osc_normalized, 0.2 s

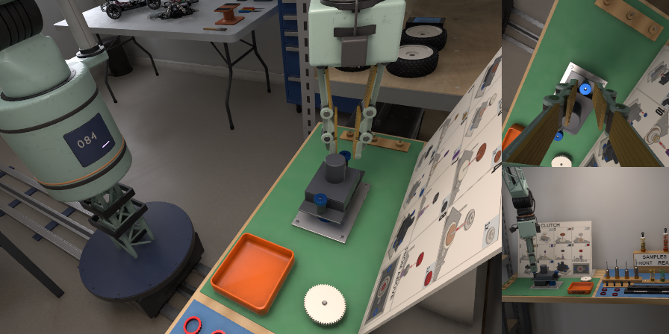R 854 90 106, 0 -3 -100, 93 36 -1, 29. Camera 998 -371 475, -48 60 -65, 84 51 -15

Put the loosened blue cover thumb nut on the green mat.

[-0.003, 0.003, -0.006, -0.011, -0.019, -0.464, 0.67]
